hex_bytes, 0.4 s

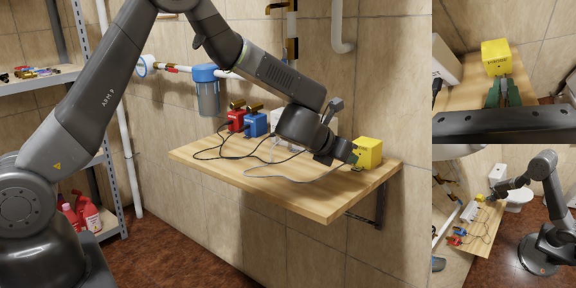R 298 394 841, 68 57 46, 56 1 -83, 12. Base. Camera 445, -3 37 93, 100 8 0

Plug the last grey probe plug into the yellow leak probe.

83F7D886291382B707FFF800800800
